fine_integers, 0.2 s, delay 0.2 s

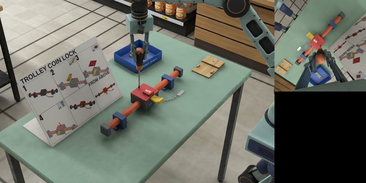R 621 143 1113, 0 0 -100, 52 85 0, 31. Base. Camera -248 1197 2025, 50 -60 -63, -77 -64 -1
62126,14301,111336,-8514,-30209,-54,3103,0,0,0

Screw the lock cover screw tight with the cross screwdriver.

62127,14314,110777,-12699,-28739,-94,2122,-2,-1,0
